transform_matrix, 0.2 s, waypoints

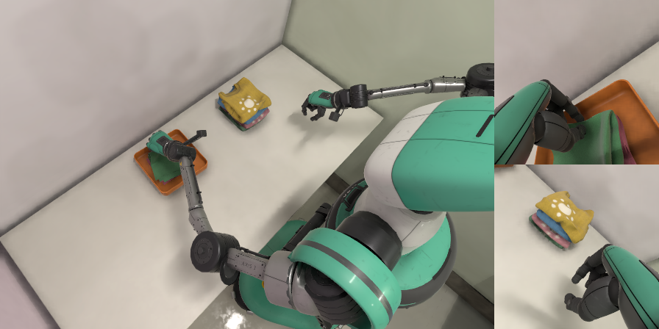R 395 -301 135, 5 0 -100, 100 8 5, 8, tips 15 31 124, 16 64 125, 6 43 73, -10 40 65, -21 39 59. L 698 159 42, 24 1 -97, -97 -2 -24, 0, tips 14 -38 123, 17 -55 126, 7 -45 68, -10 -41 61, -22 -40 54. Base. Camera 158 403 992, 26 -39 -88, -72 -69 10
right matrix: -0.081 0.995 0.053 0.395 0.997 0.082 -0.003 -0.301 -0.007 0.053 -0.999 0.135; gripper: 0.008; thumb: 0.015 0.031 0.124; index: 0.016 0.064 0.125; middle: 0.006 0.043 0.073; ring: -0.010 0.040 0.065; little: -0.021 0.039 0.059
left matrix: 0.023 -0.972 0.236 0.698 -1.000 -0.022 0.007 0.159 -0.001 -0.236 -0.972 0.042; gripper: 0.000; thumb: 0.014 -0.038 0.123; index: 0.017 -0.055 0.126; middle: 0.007 -0.045 0.068; ring: -0.010 -0.041 0.061; little: -0.022 -0.040 0.054
base: 0.000 0.000 0.000

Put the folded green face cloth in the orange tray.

right gripper: 0.000; thumb: 0.016 0.035 0.123; index: 0.016 0.059 0.124; middle: 0.006 0.043 0.072; ring: -0.010 0.040 0.064; little: -0.021 0.039 0.057
left gripper: 0.013; thumb: 0.015 -0.027 0.125; index: 0.015 -0.066 0.125; middle: 0.007 -0.043 0.074; ring: -0.010 -0.040 0.065; little: -0.022 -0.039 0.057
